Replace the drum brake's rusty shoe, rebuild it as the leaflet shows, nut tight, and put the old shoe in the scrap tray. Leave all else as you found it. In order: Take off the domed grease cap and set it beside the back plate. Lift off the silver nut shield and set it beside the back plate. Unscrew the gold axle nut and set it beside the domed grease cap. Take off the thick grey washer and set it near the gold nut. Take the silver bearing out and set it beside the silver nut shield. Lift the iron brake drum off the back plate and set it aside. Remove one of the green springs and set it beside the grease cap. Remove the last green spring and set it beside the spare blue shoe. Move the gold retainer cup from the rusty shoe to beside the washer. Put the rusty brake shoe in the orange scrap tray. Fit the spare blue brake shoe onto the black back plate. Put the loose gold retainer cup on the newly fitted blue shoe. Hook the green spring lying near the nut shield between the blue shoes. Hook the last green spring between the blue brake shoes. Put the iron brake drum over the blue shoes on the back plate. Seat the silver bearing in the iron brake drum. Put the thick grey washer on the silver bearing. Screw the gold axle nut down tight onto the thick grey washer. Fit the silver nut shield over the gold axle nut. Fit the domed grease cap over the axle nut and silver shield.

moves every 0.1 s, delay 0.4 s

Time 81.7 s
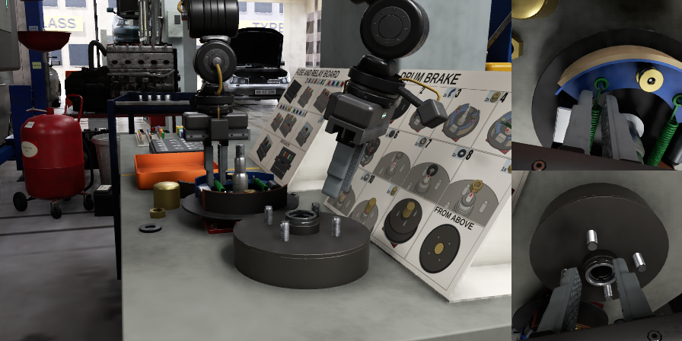C512 R524544412473595515450500413032e498449365 L480557472500600500597500525011e462455522

L466493520
L457497526
L451501529e488498533
L450505530e488502530
L451511529e489508527
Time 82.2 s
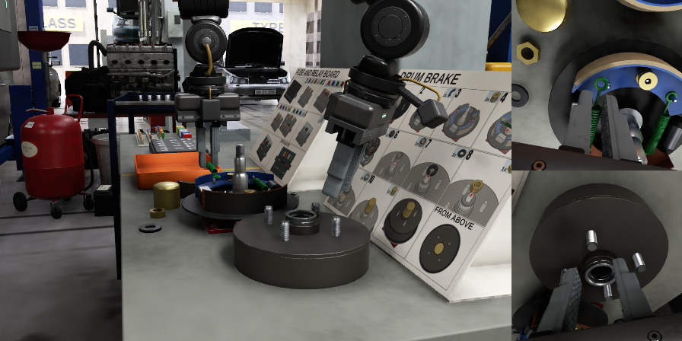C512 R524544412473595516450500413032e498449365 L475549475500600500597500525011e460449526

L453517527
L457526525
L463533522
L474537515
L484536509500499500500
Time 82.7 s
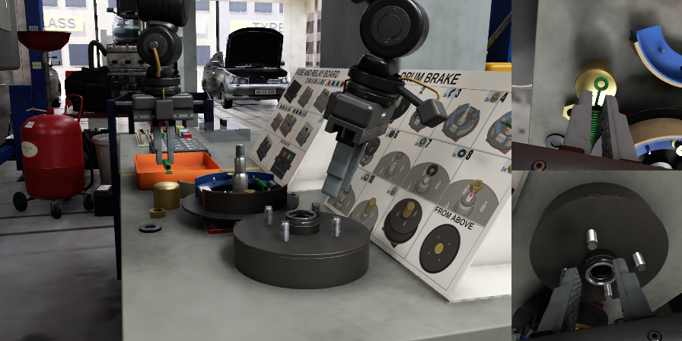C512 R524544412473595515450500413032e498449365 L452551489500600500597500525011e455450541

L494529503
L498520501
L500511500
hold
L500501500
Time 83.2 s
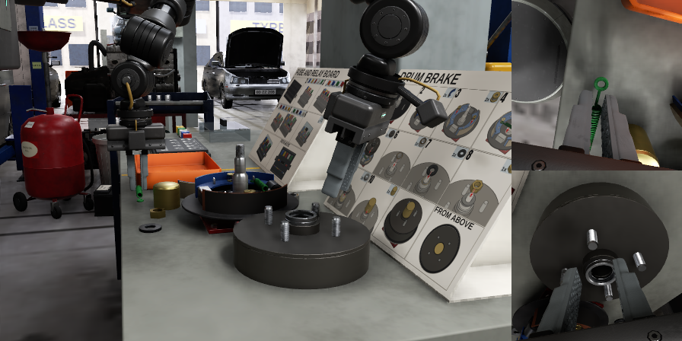C512 R524544412473595515450500413032e498449365 L438567497500600500597500525011e451466549

L500501500500500500513
hold
hold
hold
hold
hold
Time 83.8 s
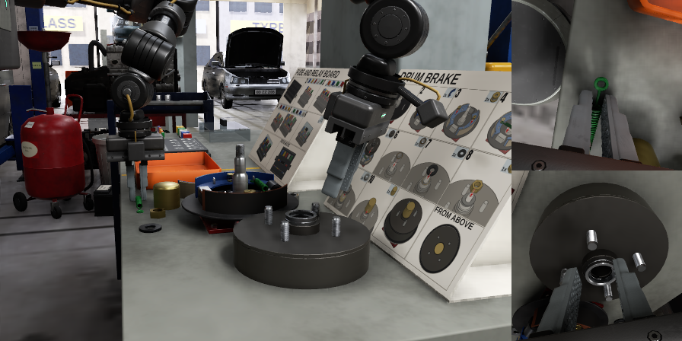C512 R524544412473595515450500413032e498449365 L438571497500600500597500526011e450471550

L500497500
L500492500
L501480500e504478497
L504469499e506468495
Re500498500 L516464494
L529465490
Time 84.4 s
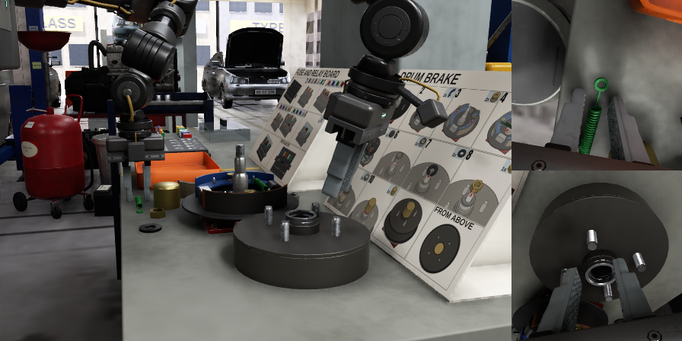C512 R524544412473595515450500413032e498449365 L438571497500600500597500526024e450471550

L543469486
L549478484
L554482482
L556486481
L555489481
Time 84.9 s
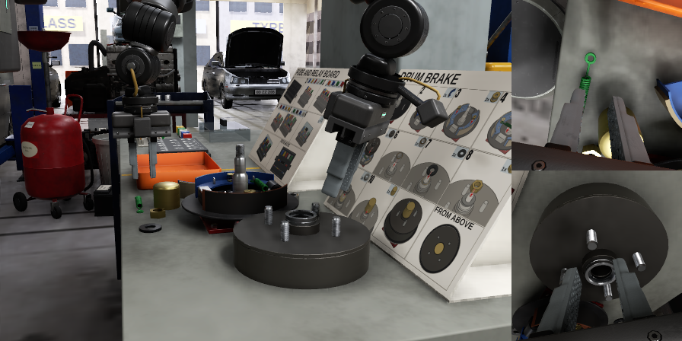C512 R524544412473595516450500413032e498448365 L443557496500600500597500526024e452457548

L556491481e512494469
L556494481e512494467
L555496482
L551498484
L542500487
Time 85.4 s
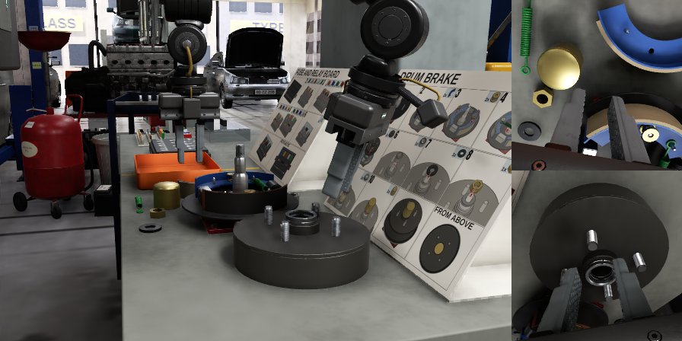C512 R524544412473595515450500413032e498449365 L469549487499600500597501526024e456449539

L528505491
L515508495
L506507499
L501504500
L500502501
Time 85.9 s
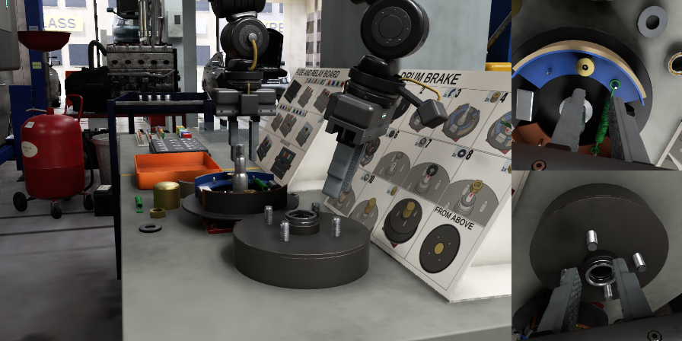C512 R524544412473595515450500413032e498449365 L494547479499600500597501525024e461449522

hold
hold
hold
L500501500
L500504500
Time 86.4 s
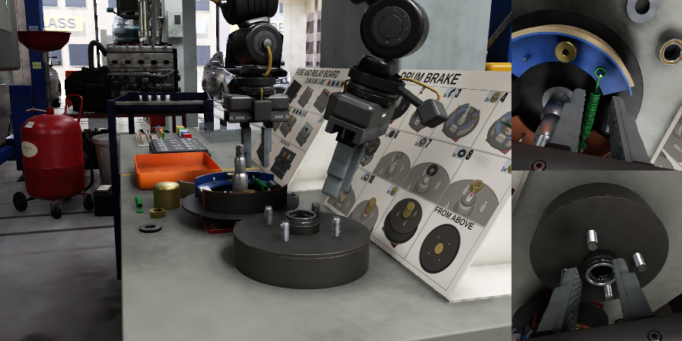C512 R524544412473595515450500413032e498449365 L498549477500600500597500525024e462451519

L499511500
L499517500
L499517500
L500513500
L500507500
hold
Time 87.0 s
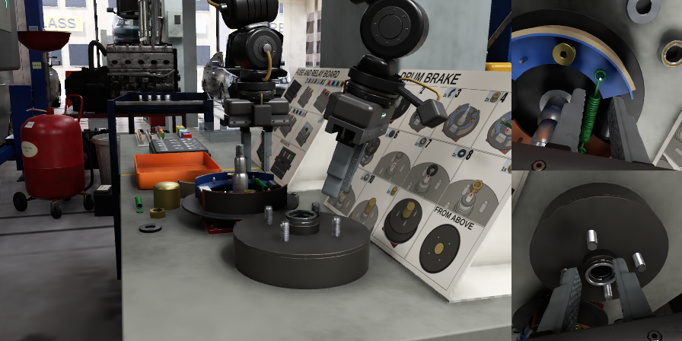C512 R524544412473595515450500413032e498449365 L498552477500600500597500526024e462453518

hold
hold
L500500500501500500476
hold
L500500500
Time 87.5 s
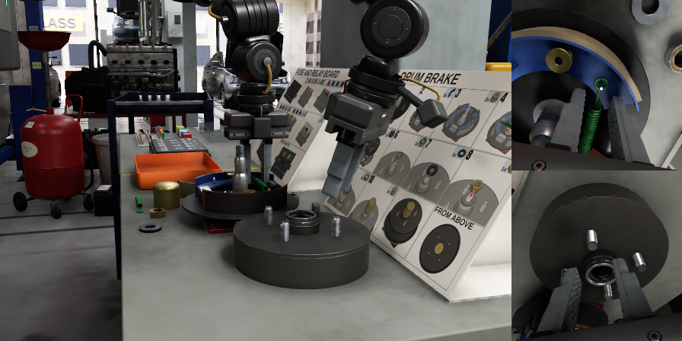C512 R524544412473595515450500413032e498449365 L498557477500600500597500526024e463457518

hold
hold
hold
hold
hold
hold
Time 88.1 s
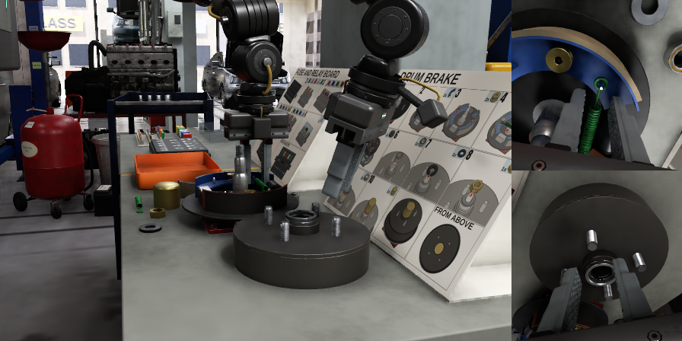C512 R524544412473595515450500413032e498449365 L498557477500600501597500526024e463457517

hold
L500497500
L500492500
L500483500
L499477503
L497479513500497500500e496483514
L495487527499494500500e493487526
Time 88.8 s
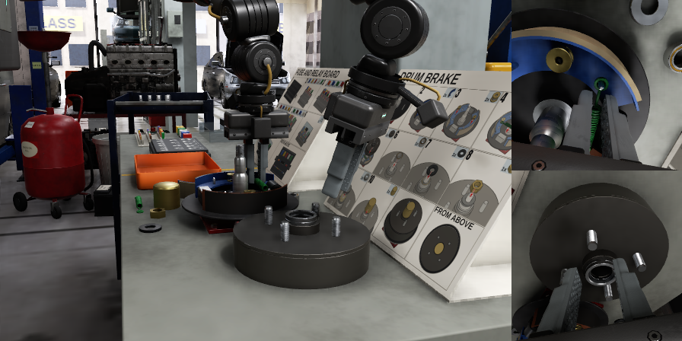C512 R524544412473595515450500413032e498449365 L498556477500600501597500525011e463457517

L493494543499490500500
L491498554500487500500
L490501559500486500500
L490504559500486501500
L490509557500486501500e480504542
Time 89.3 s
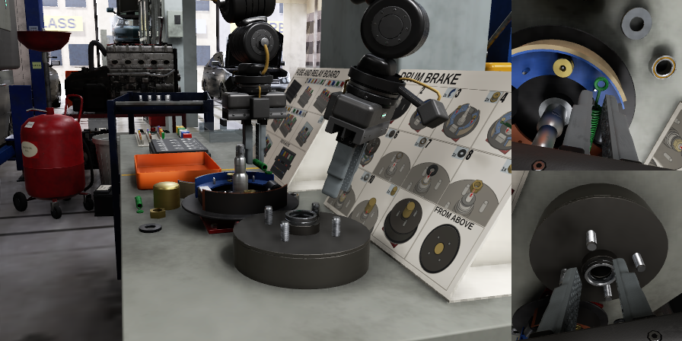C512 R524544412473595516450500413032e498449365 L497548484500600500595499530011e461450523

L490515557500486500500e480506537
L491524554500487500500e481513534
L492531548500488500500
L494536535501492500500
L496538521501495500500
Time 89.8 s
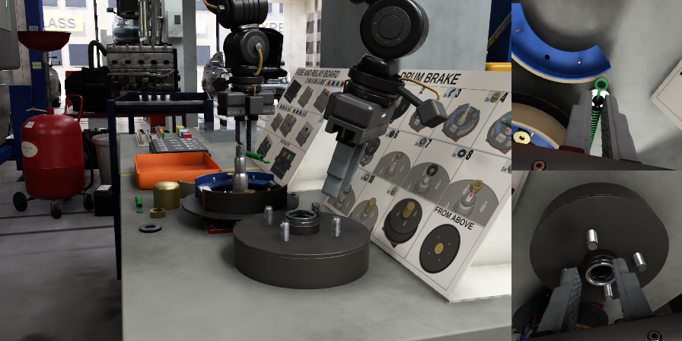C512 R524544412473595515450500413032e498449365 L492550512500600500586500552011e453451545

L498531509
L500521502500499499500
L500511500
L500506500
hold
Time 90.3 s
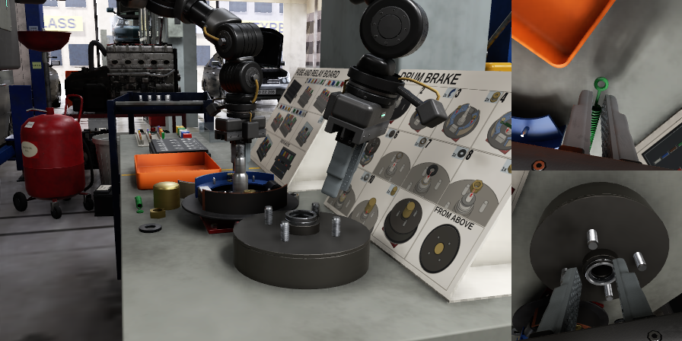C512 R524544412473595515450500413032e498449365 L489567530499600500577500564011e447461556

L500501500500500500513
hold
hold
hold
hold
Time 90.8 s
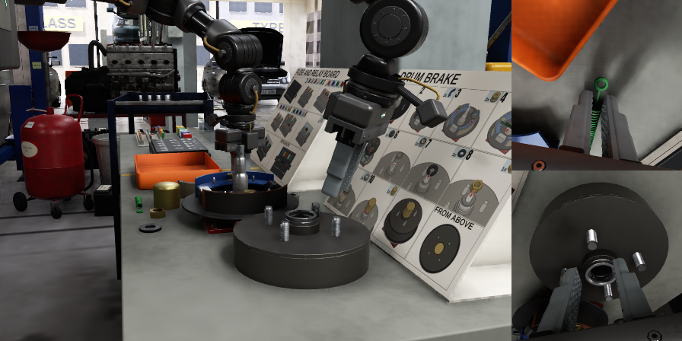C512 R524544412473595515450500413032e498449365 L489571530500600500577500564011e447465555

hold
L500496499500500500507
L500491499
L500478498
L500466494500501500500e499475503
L501458482500503500500e503469495
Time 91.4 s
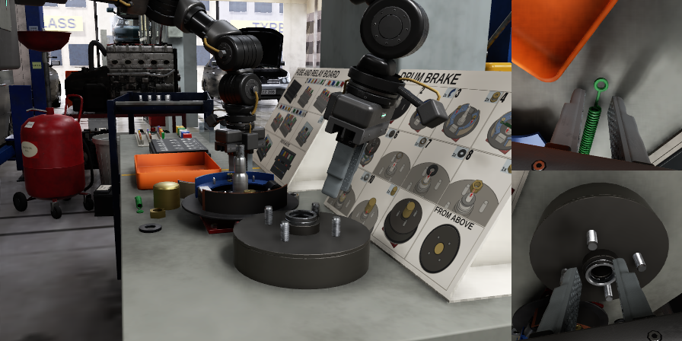C512 R524544412473595515450500413032e498449365 L489571530500600500577500564024e447465556

L502456468500505500500
L503459456500507501500
L504463450500508501500
L504468447500508501500
L504471446500509500500e517479463
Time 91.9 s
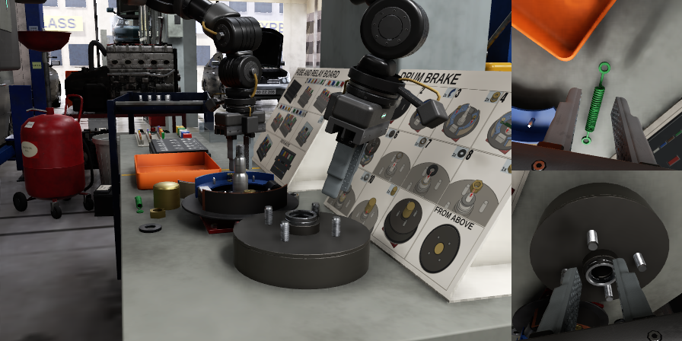C512 R524544412473595515450500413032e498449365 L490560527500600500578499563031e446457556

L504474443500509500500
L504477442500509500500
L505481441500509500500
L505485441500510500500
L505491440500510500500
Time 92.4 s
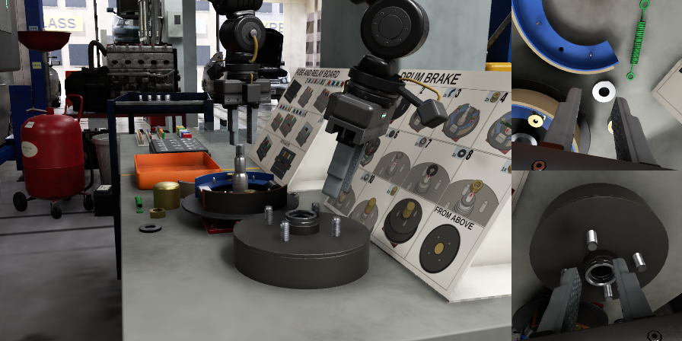C512 R524544412473595515450500413032e498449365 L491542504500600501585500553031e453446543

L504497439499510500500e511500447
L504507441499509500500e509505446
L503517447500508500500
L503529459500506500500
L502535474500504500500
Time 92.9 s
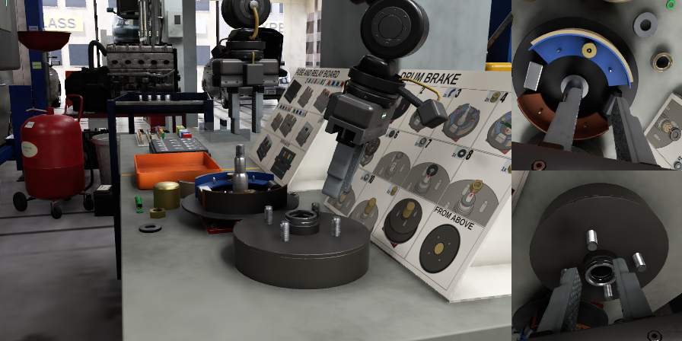C512 R524544412473595515450500413032e498449365 L493533475500600501592500538031e460441521

L501532489
L500523496499501499500
L500513500
L500507500
hold
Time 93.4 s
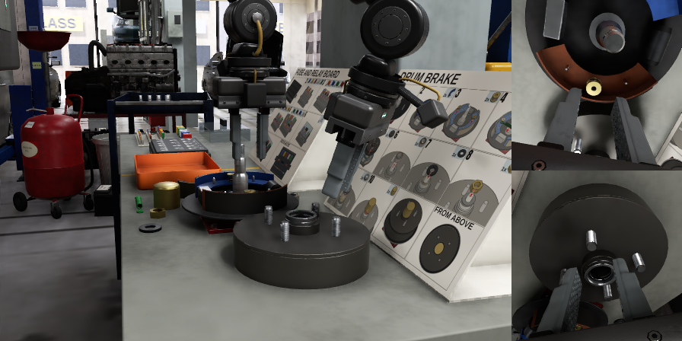C512 R524544412473595516450500413032e498449365 L495543452499600501596500527031e463448498

L500500500
hold
hold
hold
hold
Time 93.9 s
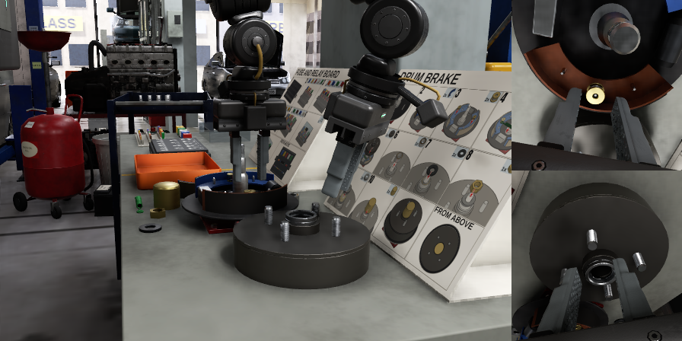C512 R524544412473595515450500413032e498449365 L495550451500600500597500526031e464453497

L500502500
L499505500
L499511500
L499516500
L499517500
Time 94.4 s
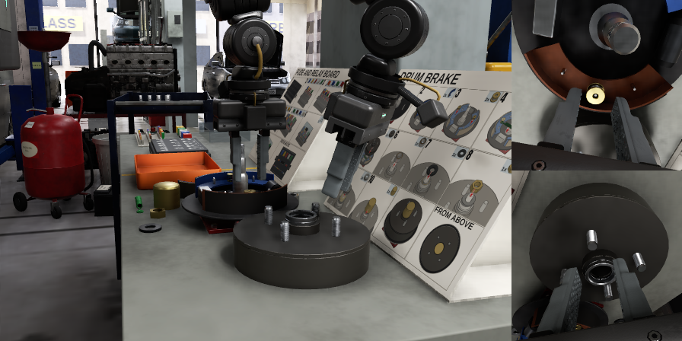C512 R524544412473595515450500413032e498449365 L495550451500600500597500526031e464453497

L500513500
L500507500
L500503500
hold
L499500500500500500469
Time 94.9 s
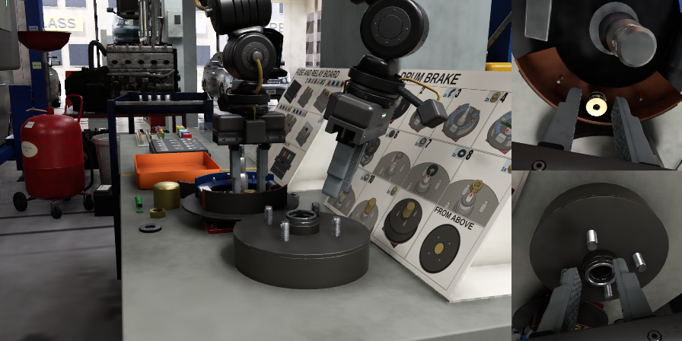C512 R524544412473595515450500413032e498449365 L495556451500600500597500526031e464457496

hold
hold
hold
L499500500
hold
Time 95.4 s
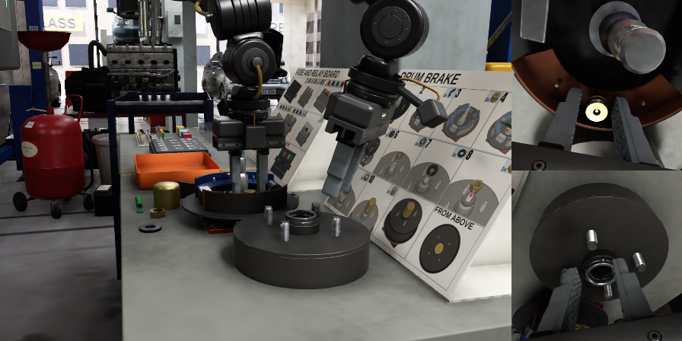C512 R524544412473595515450500413032e498449365 L495557451500600500597500526031e464459496

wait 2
L499497500
L499493500
L499481500
L498471500e499476503
L493474499e499479504
L485484495e499486503
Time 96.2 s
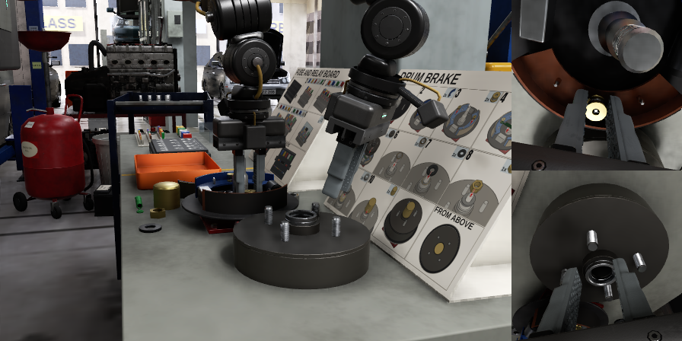C512 R524544412473595515450500413032e498449365 L495557451500600500597500526019e464459496

L470495490
L457502486
L449510483
L448518483
L454528485
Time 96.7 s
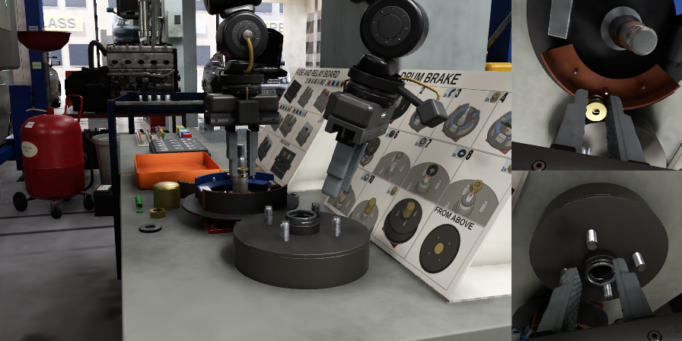C512 R524544412473595515450500413032e498449365 L491547450500600500597500526019e464451498

L461537487e501528485
L474540492
L484538495
L493529498500500500500
L497521499e498521497
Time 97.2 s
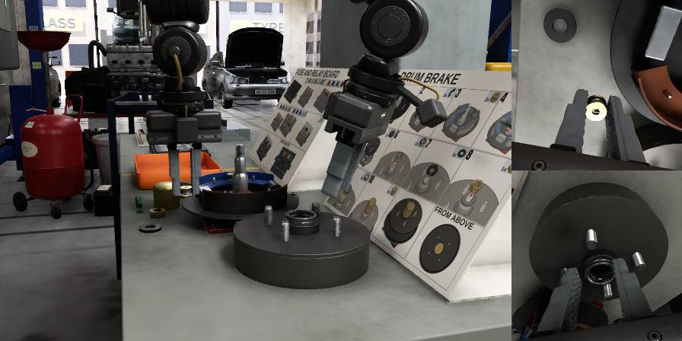C512 R524544412473595515450500413032e498449365 L468555442500600500597500526019e464457497

L500511500e498518502
Le499513503
L500502500
L500501500500500500512
hold
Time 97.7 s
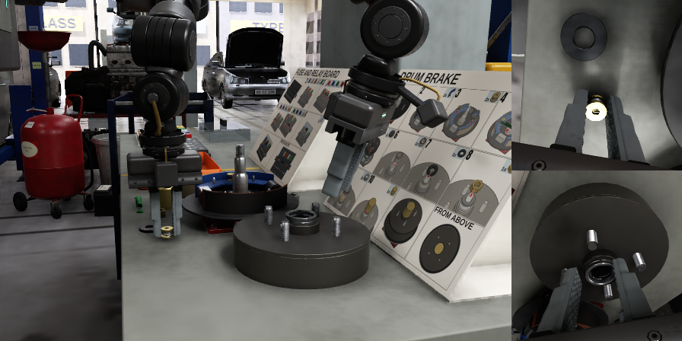C512 R524544412473595515450500413032e498449365 L462570440500600500597500526019e463469493

hold
hold
hold
hold
L500497500500500500523
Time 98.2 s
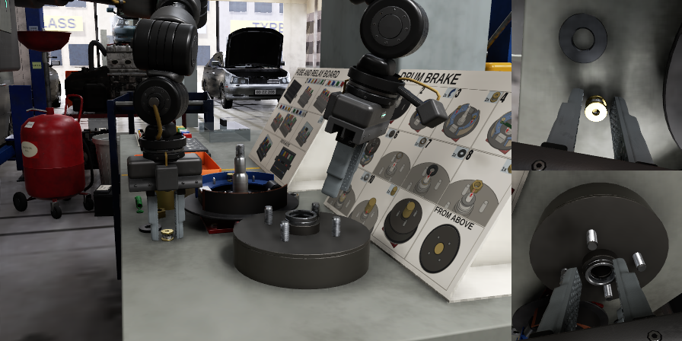C512 R524544412473595515450500413032e498449365 L462571440500600500597500526031e463473494

L500492500
L500479500500501500500
L502468501500504500500
L509462503500512500500
L516464505500522500500
L522471506500529500500
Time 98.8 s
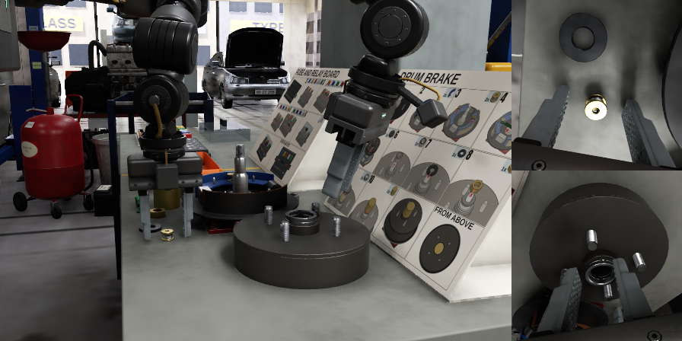C512 R524544412473595515450500413032e498449365 L462570440500600500597500526054e463472494

L523479506500532500500
L524486507500533500500
L524489507500533500500
L525491507500533500500e499483499
L525492507500533500500e498481495
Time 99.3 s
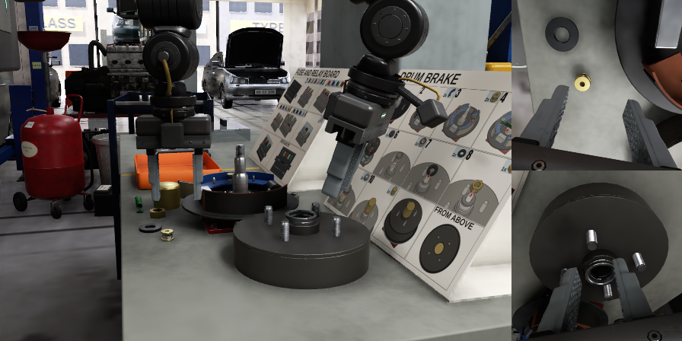C512 R524544412473595515450500413032e498449365 L468554442500600500600500501054e464458497

L525494507500533500500e498483494
L524496507500533500500e498488494
L524496506500533500500e499492496
L523497507500533499500e500499497
L523499507500532499500e500502497
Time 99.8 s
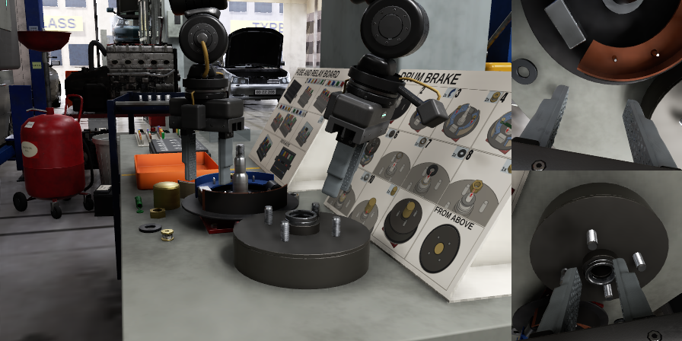C512 R524544412473595515450500413032e498449365 L479549445500600500585500448054e464449497

L521502506500529500500e500506498
L516505504500521500500e501510498
L508507502500512500500e501510499
L503506501e501508499
L500504501
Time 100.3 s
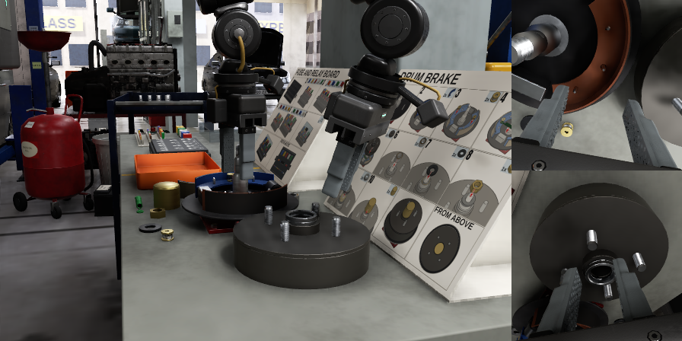C512 R524544412473595515450500413032e498449365 L491547448500600500545500411054e463447494

L500501500
hold
hold
hold
L500502500
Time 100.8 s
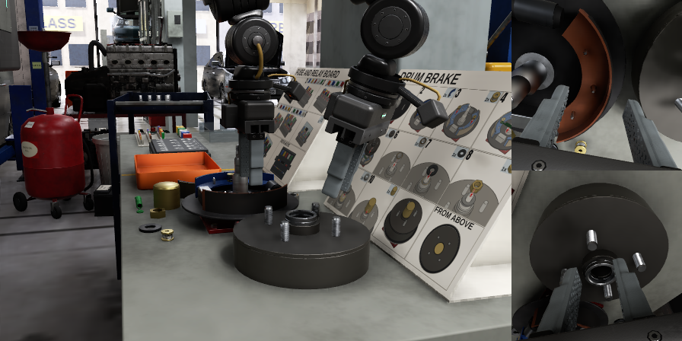C512 R524544412473595515450500413032e498449365 L496549449500600500526500403054e463450494

L499506501
L499516501500501500500
L499523500
L500523500e501523499
L500517500e502519501
L500510500e500513501
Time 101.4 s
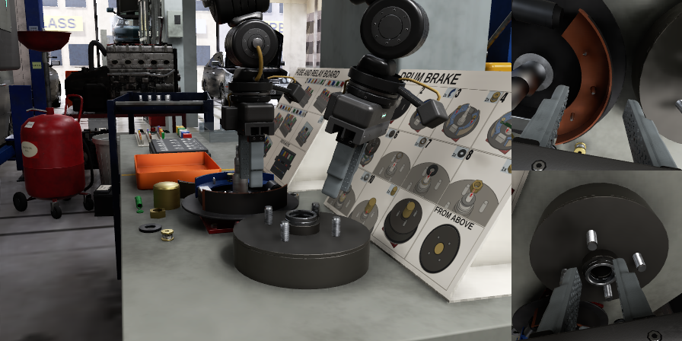C512 R524544412473595515450500413032e498449365 L495551449500600500526500403054e464451494

L500505500
hold
hold
hold
L500500500500500500460
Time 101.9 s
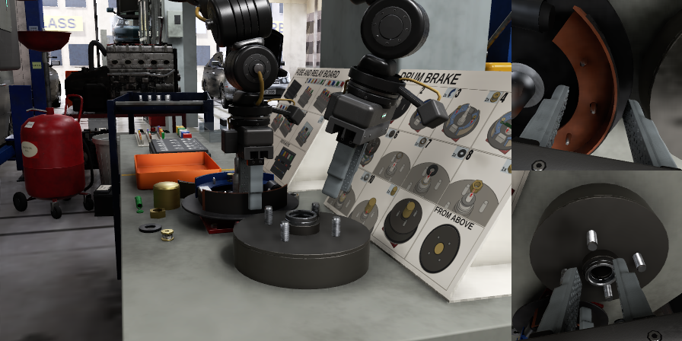C512 R524544412473595515450500413032e498449365 L495560450500600500525500403054e464460493

L500500500500500500460
L499500500500500500460
L499500500500500500460
hold
hold
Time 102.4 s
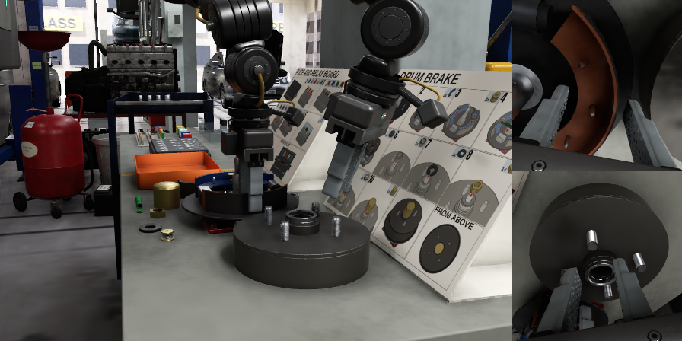C512 R524544412473595515450500413032e498449365 L495560449500600500525500403047e464460493

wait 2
L500496500
L500491500
L500476500
L499461501
L499447502
L497445506500499500500
L492450517500496500500
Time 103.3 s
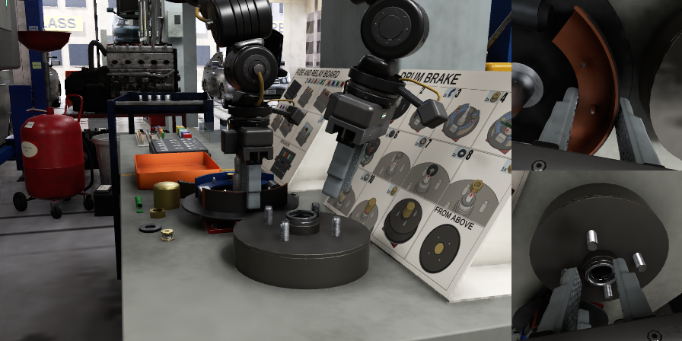C512 R524544412473595515450500413032e498449365 L495559449500600500525500403035e464459493

L486461531500493500500
L481475544500490500500
L477486552500489501500e490486556
L475496557500488501500e488494558
L475502557500488501500e485497558
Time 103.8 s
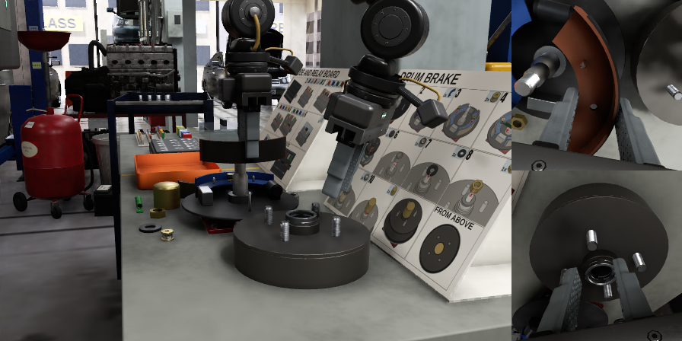C512 R524544412473595516450500413032e498449365 L494537452501600500527500404035e463444500

L474507556500488501500
L474510556500488500500
L475513555500488500500
L475515555501488500500
L476516554501488501500
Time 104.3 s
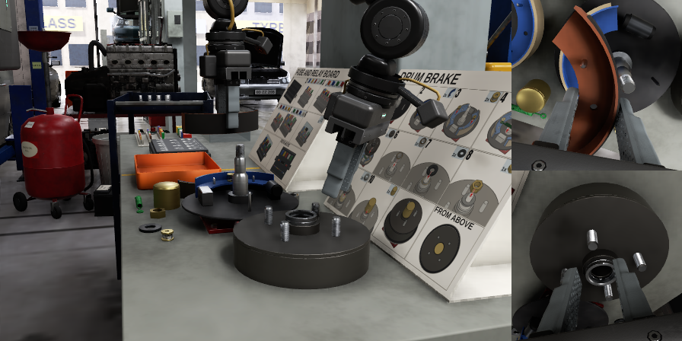C512 R524544412473595515450500413032e498449365 L484531476501600500544499410035e458438527

L475517554500488501500
L476518553500488500500e468513544
L476519553500488500500e466512541
L476521552500489500500e465513537
L476522551500489500500
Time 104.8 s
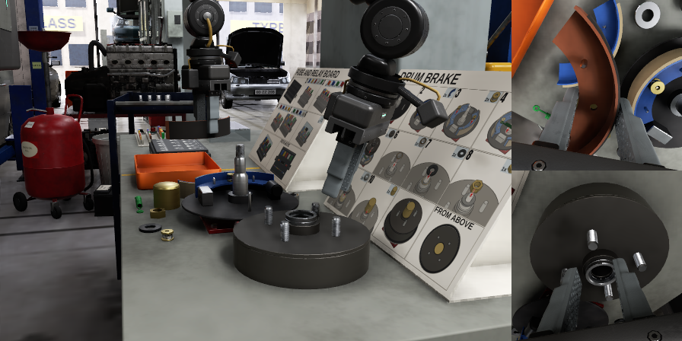C512 R524544412473595515450500413032e498449365 L472537503501600500561500421035e447443552

L479521547500490500500
L483518539500491500500
L487515527501494500500
L493512516501496500500
L497508506
